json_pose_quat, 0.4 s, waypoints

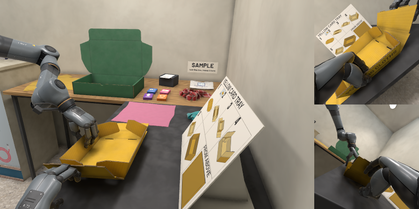R 515 -191 54, 23 73 -64, 21 60 77, 43, tips 17 17 124, 26 76 125, 6 77 125, -15 77 121. L 509 57 36, 7 -3 -100, -93 35 -8, 0, tips 17 -39 123, 24 -53 124, 6 -52 123, -13 -50 120. Base. Camera 721 -630 444, 7 93 -35, 100 -7 1
{"right": {"position": [0.515, -0.191, 0.054], "rotation": [0.059, 0.146, 0.893, 0.421], "gripper": 0.043, "thumb": [0.017, 0.017, 0.124], "index": [0.026, 0.076, 0.125], "middle": [0.006, 0.077, 0.125], "ring": [-0.015, 0.077, 0.121]}, "left": {"position": [0.509, 0.057, 0.036], "rotation": [0.020, -0.567, 0.823, -0.033], "gripper": 0.000, "thumb": [0.017, -0.039, 0.123], "index": [0.024, -0.053, 0.124], "middle": [0.006, -0.052, 0.123], "ring": [-0.013, -0.050, 0.120]}, "base": [0.000, 0.000, 0.000]}

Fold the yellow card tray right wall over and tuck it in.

{"right": {"position": [0.517, -0.186, 0.056], "rotation": [0.059, 0.146, 0.894, 0.420], "gripper": 0.044, "index": [0.026, 0.077, 0.125], "middle": [0.006, 0.078, 0.125], "ring": [-0.016, 0.077, 0.121]}, "left": {"position": [0.509, 0.058, 0.032], "rotation": [0.016, -0.568, 0.822, -0.030], "thumb": [0.020, -0.062, 0.113], "index": [0.023, -0.038, 0.117], "middle": [0.006, -0.047, 0.121], "ring": [-0.013, -0.048, 0.119]}}
